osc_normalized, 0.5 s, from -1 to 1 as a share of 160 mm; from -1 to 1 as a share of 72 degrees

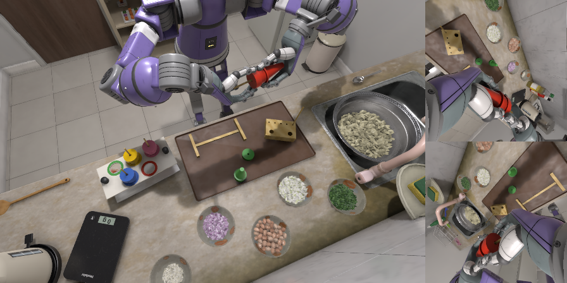R 466 -28 397, -17 98 0, 18 3 -98, 46, tips 15 15 124, 24 75 126, 6 76 125, -10 40 66. L 463 4 401, 16 -98 -11, -32 -15 93, 32, tips 14 -23 124, 24 -69 125, 6 -70 125, -10 -43 56. Base. Camera 814 -256 855, -42 13 -90, 34 94 -2

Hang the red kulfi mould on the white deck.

[0.000, 0.000, 0.000, 0.000, 0.000, 0.000, 0.43, 0.008, 0.135, -0.045, -0.011, -0.086, -0.022, -0.007, -0.074, -0.021, 0.000, 0.000, -0.028, -0.002, 0.005, -0.002, 0.000, 0.000, 0.000, 0.61, -0.036, 0.248, 0.102, 0.019, -0.119, 0.043, 0.002, -0.123, 0.057, 0.000, 0.000, 0.000, 0.000, 0.000, 0.000]
